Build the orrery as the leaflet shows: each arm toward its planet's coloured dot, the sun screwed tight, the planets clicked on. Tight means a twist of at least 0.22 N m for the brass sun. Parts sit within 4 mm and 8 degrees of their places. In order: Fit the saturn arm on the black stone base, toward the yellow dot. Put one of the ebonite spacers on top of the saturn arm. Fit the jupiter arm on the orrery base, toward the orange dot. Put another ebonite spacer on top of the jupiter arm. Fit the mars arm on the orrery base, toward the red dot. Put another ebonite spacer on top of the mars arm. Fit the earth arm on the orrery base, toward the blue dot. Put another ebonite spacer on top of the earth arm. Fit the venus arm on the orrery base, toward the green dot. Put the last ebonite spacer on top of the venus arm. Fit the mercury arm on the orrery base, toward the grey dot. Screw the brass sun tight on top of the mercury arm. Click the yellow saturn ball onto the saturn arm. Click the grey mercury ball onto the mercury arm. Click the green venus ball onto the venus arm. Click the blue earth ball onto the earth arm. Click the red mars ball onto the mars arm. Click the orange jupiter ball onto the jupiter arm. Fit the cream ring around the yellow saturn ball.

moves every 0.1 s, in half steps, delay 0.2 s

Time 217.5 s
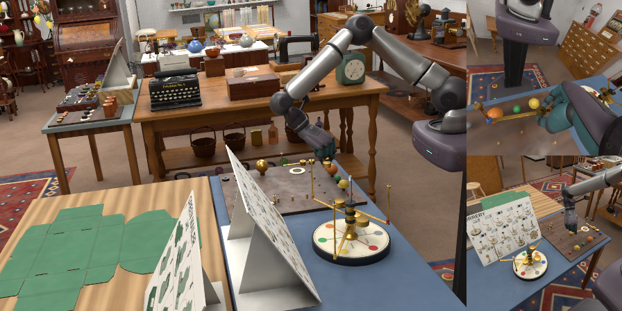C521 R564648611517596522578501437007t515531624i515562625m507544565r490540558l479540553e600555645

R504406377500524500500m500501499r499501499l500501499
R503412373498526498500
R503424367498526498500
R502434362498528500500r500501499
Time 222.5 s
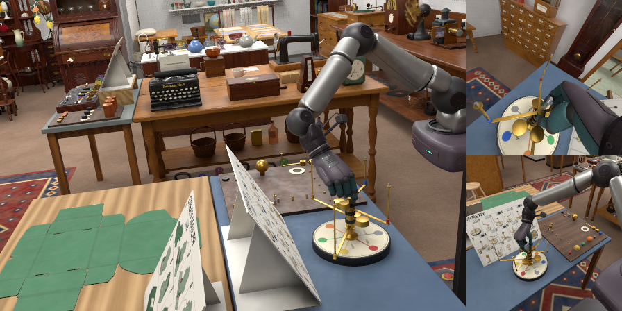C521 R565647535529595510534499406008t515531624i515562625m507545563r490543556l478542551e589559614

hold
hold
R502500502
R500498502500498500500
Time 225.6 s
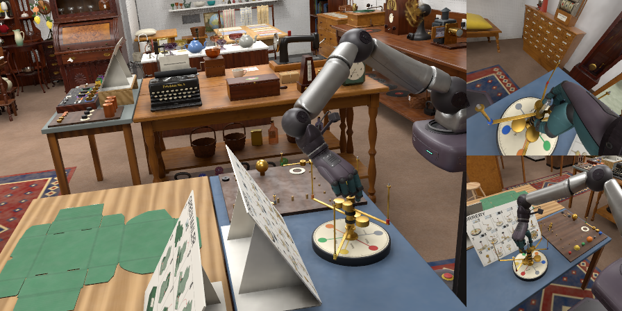C521 R565642535526595516553500415022t515521624i515573625m506543574r490540566l478540558e589560610

R468396566500524500500l501499501
R451432600500536500500
R438464621498546500500
R431488633500550500500
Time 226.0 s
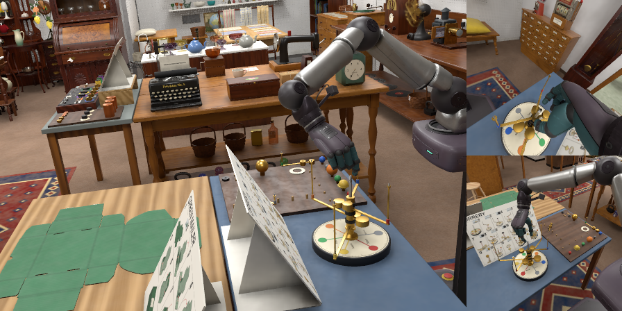C521 R562624540527595514547500412022t515521624i515573625m506543574r490540566l479539559e595552616

R429498637500552502500
R429502639500552502500
R429504639500552502500
R429510639500552500500
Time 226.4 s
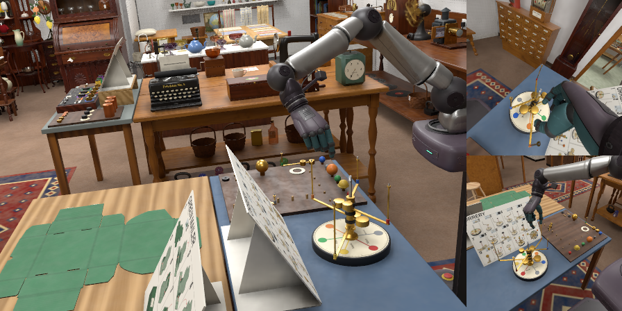C521 R551621560529596506522500402022t515521624i515573625m506543574r490540566l479539560e600548628

R427514639500552500500
R429524637500550500500
R429530637500550502500
R433538633502550502500
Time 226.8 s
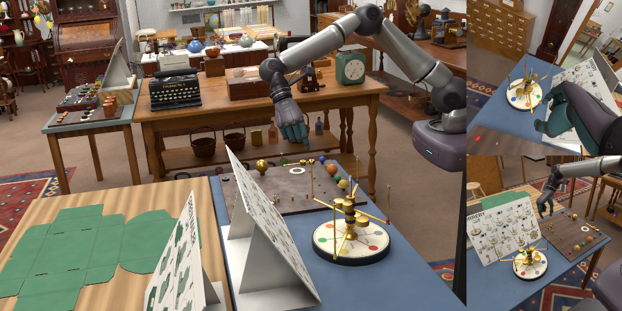C521 R538623584529596497490499400022t515521624i515573625m506543574r490540566l479539560e602549638

R433544633502550502500
R435552629502550502500
R435558627500548502500
R436566625500546502500
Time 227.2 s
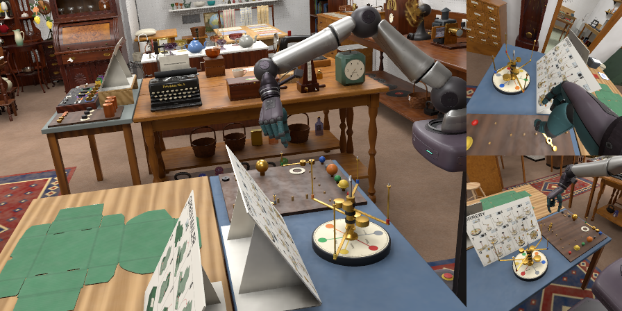C521 R528628601527596490467500406022t515521624i515573625m506543574r490540566l479539560e602552646

R438572623500546502500
R440578618502546502500
R442582616502546502500
R442584614502544500500
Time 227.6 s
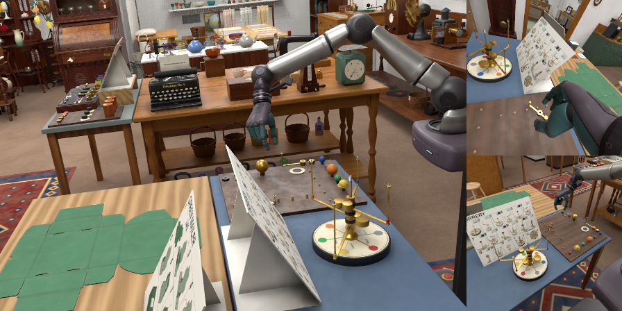C521 R517638621524596484444500417022t515521624i515573625m506543574r490540566l479539560e600560653

R442584616500544500500
R442586614500544502500
R444586614502544502500
R444584612502544502500
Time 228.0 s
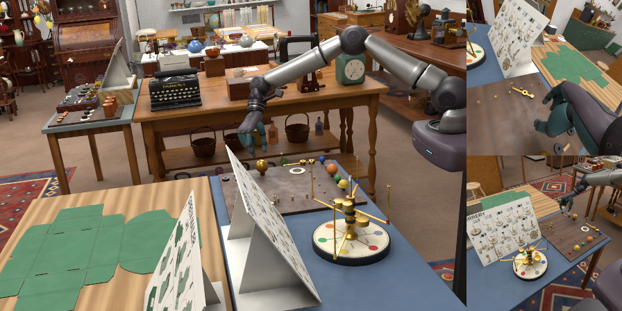C521 R508651638519596479426500433022t515521624i515573625m506543574r490540566l479539560e596571658

R447582606502540502500
R458572583502532502500
R472560558502522502500
R484538531
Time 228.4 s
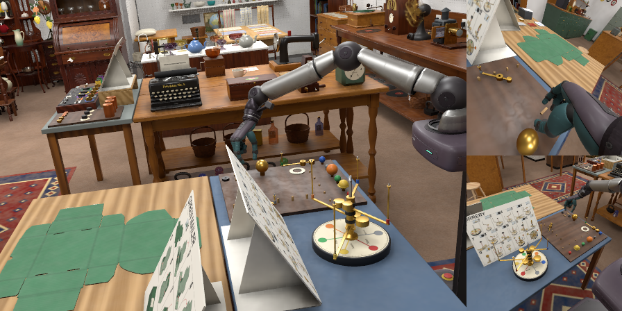C521 R498664656514596475413500451022t515521624i515573625m506543574r490540566l479539560e592585662

hold
R498506502500502500500
R502502498500502500500
hold
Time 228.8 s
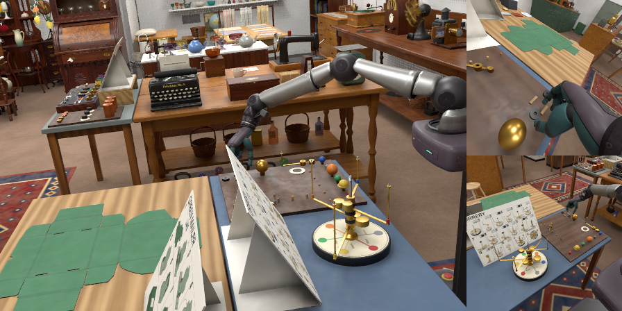C521 R495670661512596475409500458022t515521624i515573625m506543574r490540566l479539560e591590662

hold
hold
hold
hold
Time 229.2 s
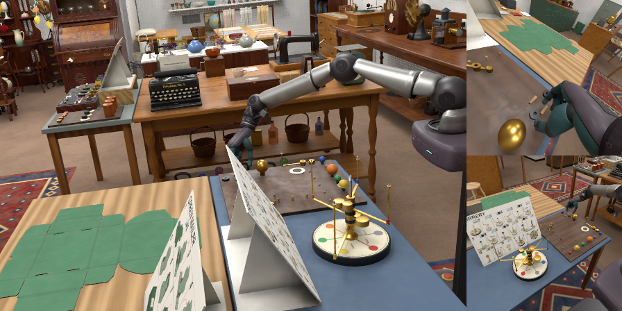C521 R495670661512596475409500458022t515521624i515573625m506543574r490540566l479539560e591590662

hold
hold
R502500498
R502498496
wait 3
R502504498
R504516496
R505532492
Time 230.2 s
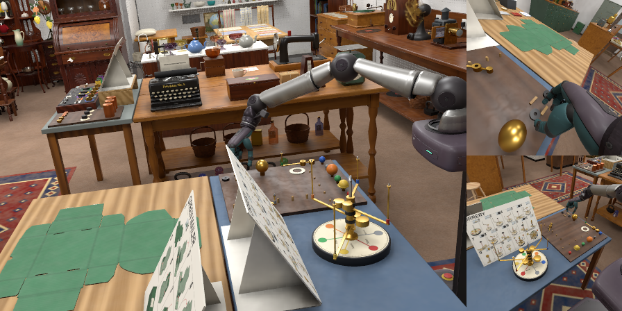C521 R495670661512596475409500458022t515521624i515573625m506543574r490540566l479539560e591590662

R507540487
R507542487
R505530490
hold
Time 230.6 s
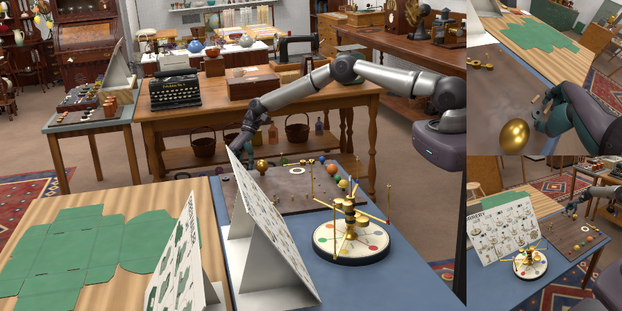C521 R496675659512596475409500458022t515521624i515573625m506543574r490540566l479539560e591591662

R502506498
hold
hold
Rt500505500i500496500
hold
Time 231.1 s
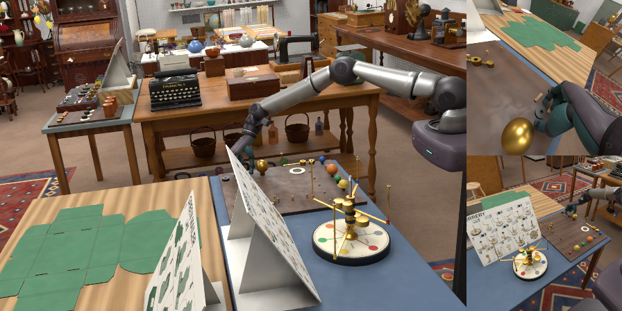C521 R496677659512596475409500458022t515521624i515573625m506543574r490540566l479539560e591592662

Ri500496500
Rt499504500i499496500
Ri499496500
Rt500503500i500496500
Rt500504500i500495500
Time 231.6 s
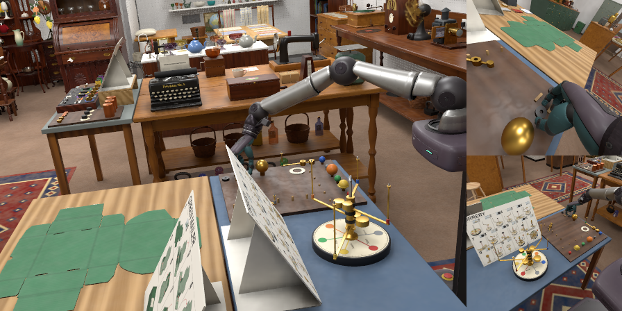C521 R496677659512596475409500458014t515527624i515568625m506543574r490540566l479539560e591592662

Rt501500500i500499500
Rt500504499i500495499m500500499r500500499l500500499
Rt500507498i501493498m500500497r500500497l500500497
R502496498
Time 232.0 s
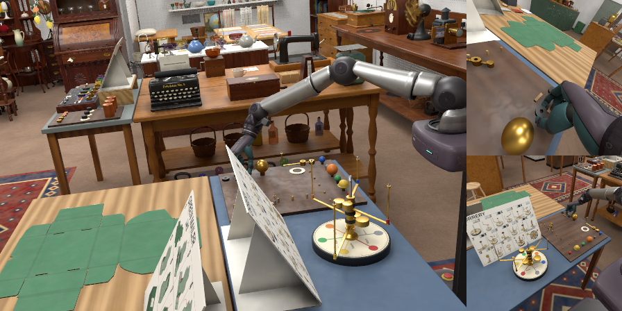C521 R496677659512596475409500458012t515528624i515566626m506543574r490540566l479539560e591592662

R504472496500498500500t500508498i501493498m500500497r500500497l501500497
R505442492m500500497r500500497l501501498
R510408477500496500500m500500497r500500497l501501498
R515388459500494500500m500500497r500500497l500500498
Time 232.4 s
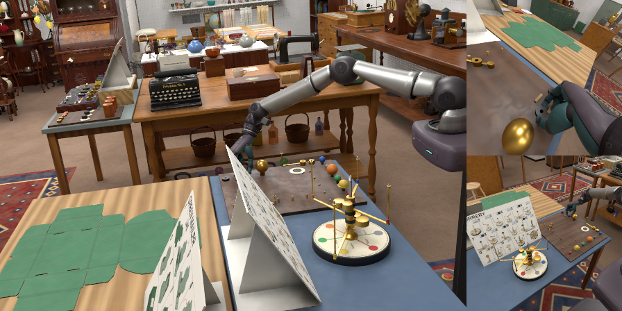C521 R496672658512596475409500458011t515529624i515565625m506544570r490540562l479540556e591590662

R523384432500490500500t501507499m500500497l500500498
R532390410500486500500
R539404391500484500500m500500497r500501498l500501499
R542414381500482500500
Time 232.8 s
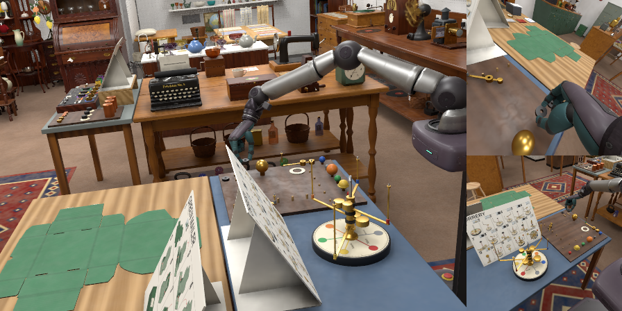C521 R499657650513596476411500454011t515529624i515565625m506544567r491540560l479540554e595575660

R544422377500482500500
R545424375500480500500m500501499r499501499l500501499
R547426374498480500500
R549428372498480498500
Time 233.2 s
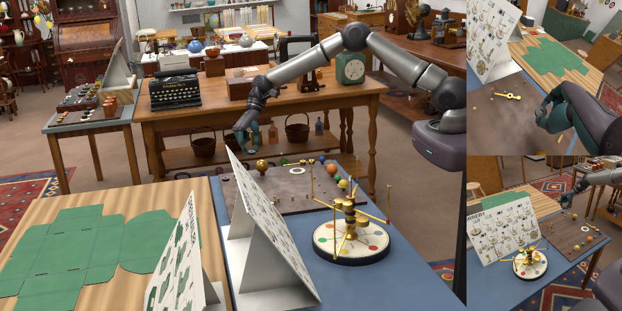C521 R505644632514596477416500446011t515529625i515565625m506544564r490541558l479541553e600560653

R553434372500480498500
R555438370500480498500
R561444371500480500500
R565450371500480500500
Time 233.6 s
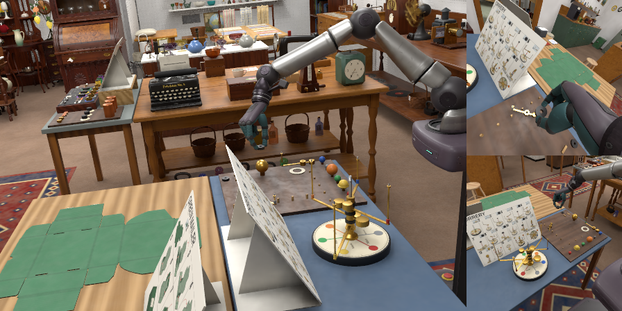C521 R513633612517596479422500437011t515529625i515565625m506545564r490541558l478541552e605550646

R569456373500482500500
R573462371500480500500
R579470372498480500500
R583476372498480500500
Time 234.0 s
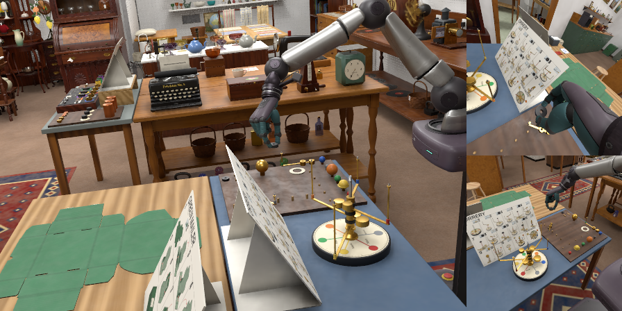C521 R523625592519596481429500429011t515529625i515565625m506545564r490541558l478541552e610542639

R588484376498482498500
R590490378500480498500
R592494379500480500500
R594498379500480500500
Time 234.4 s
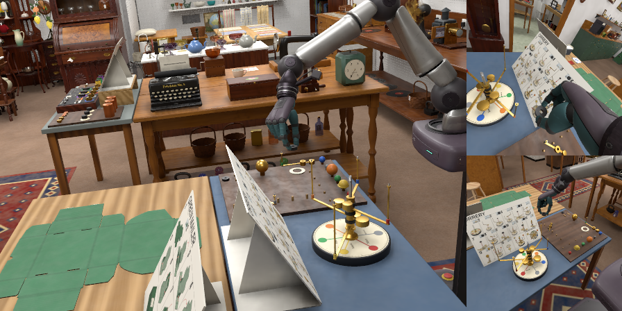C521 R536622572522596482437500422011t515529625i515565625m506545564r490541558l478541552e615537633

R594500379500482500500
R594500381500482500500
R594500381500482500500
R590502388498482500500
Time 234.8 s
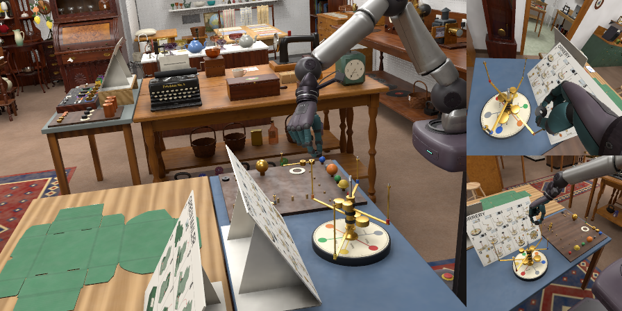C521 R551622553523596485446500416011t515529625i515565625m506545564r490541558l478541552e618533627

R576508409498484500500
R554514434
R532514464500494500500
hold
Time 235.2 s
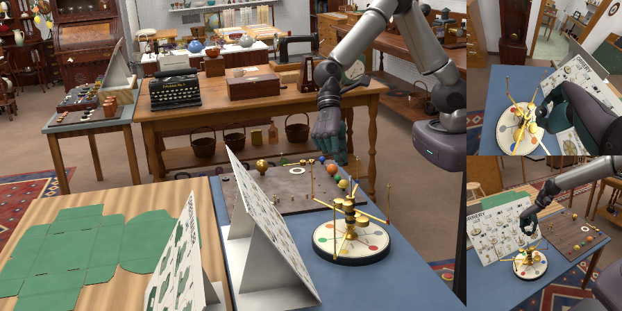C521 R563623538525596487453500412011t515529625i515565625m506545564r490541558l478541552e619532621

hold
hold
hold
hold
hold
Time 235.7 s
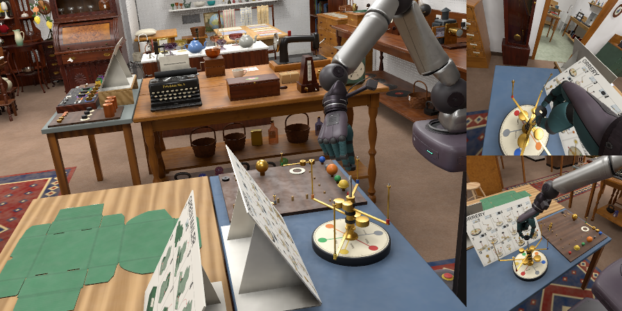C521 R565624535525596487454500411011t515529625i515565625m506545564r490541558l478541552e618533620

hold
hold
hold
R502502504
R502502506
Rt502508498i501494499r500501500
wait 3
R502512502
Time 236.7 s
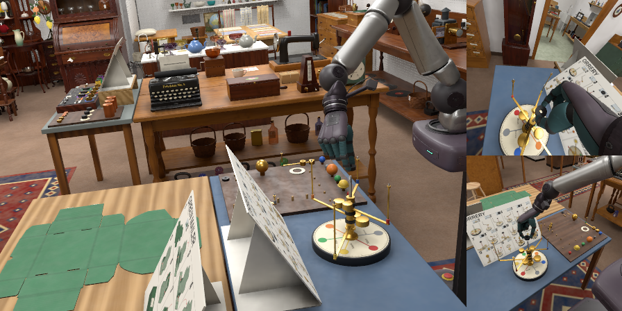C521 R565624536525596487454500411011t516529624i515566626m506545564r490542558l478541552e619532621

R502520504
R502526504
R502524504t500507498i501492498
R502522504
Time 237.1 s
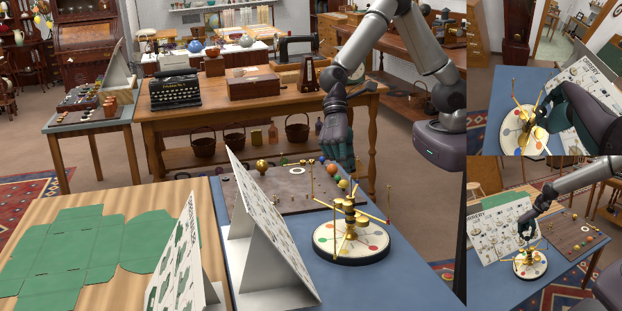C521 R565627536525596487454500411011t516529624i515566626m506545564r490542558l478541552e617533621

R502522502
R502530502
R502542502
R502562502
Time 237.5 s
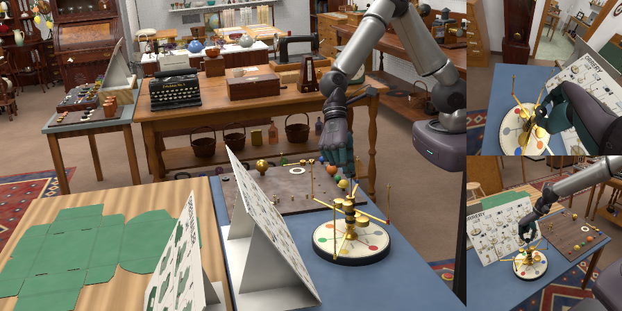C521 R565630536525596487454500411011t516529624i515566625m506545564r490542558l478541552e615535621

R502574502
R502572502
R502556502
R502534502
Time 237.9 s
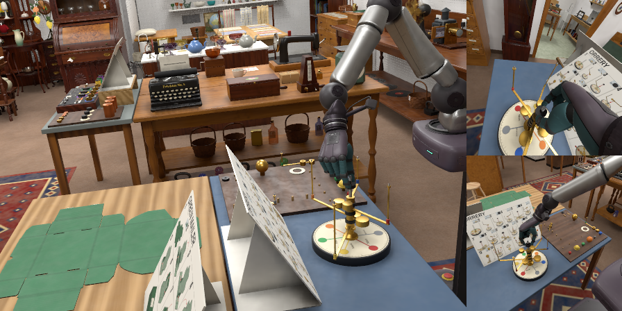C521 R565640536525596487454500411011t516529624i515566625m506545564r490542558l478541552e609539621

hold
hold
hold
hold
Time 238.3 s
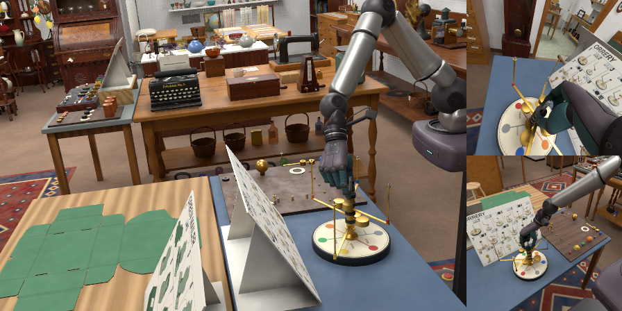C521 R565644536525596487454500411011t516529624i515566625m506545564r490542558l478541552e606541622

Rt500503499i501496499
Rt499500500i500499500
Rt500498500i500502500
Rt500496500i500505500
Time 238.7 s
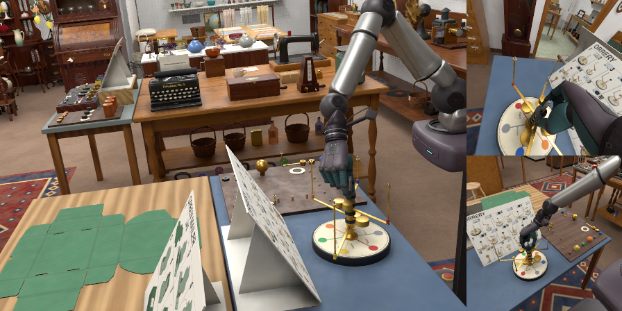C521 R565644536525596487454500411012t516528624i515566625m506545564r490542558l478541552e606541622

Rt500493500i500507500m500500502r500500502l500500502
Rm500499506r500500503l500498504
Ri500503500m500499507r500499504l500499503
Rm500499507r500500504l501498503
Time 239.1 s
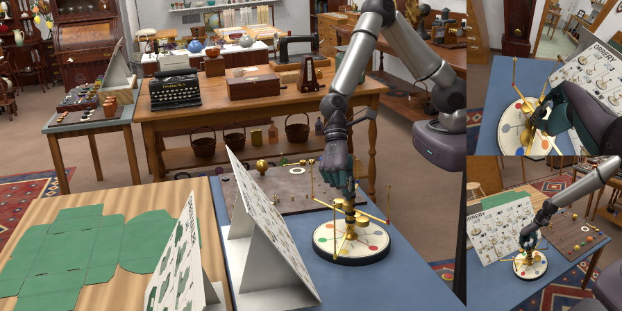C521 R565644536525596487454500411021t515522624i515572626m506544566r490542559l478541554e606541622

R502486502l501499503
R502458502m500500503r500500502
R502424506r500500502l500500502
R503392512l500500502
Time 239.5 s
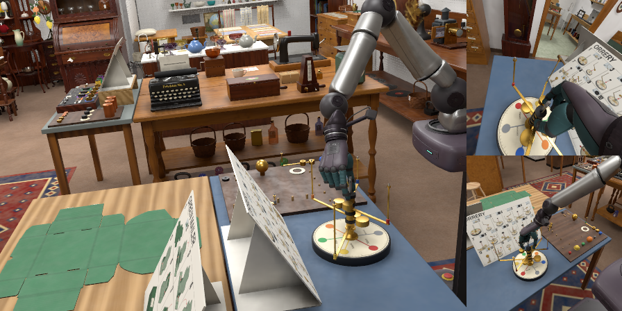C521 R565642536525596487454500411023t515521624i515573625m506543573r490542563l479539558e608540622

R498394536r500500501
R495426575500498502500r500499501
R490472611e547480543
R487512633500496502500r500499501
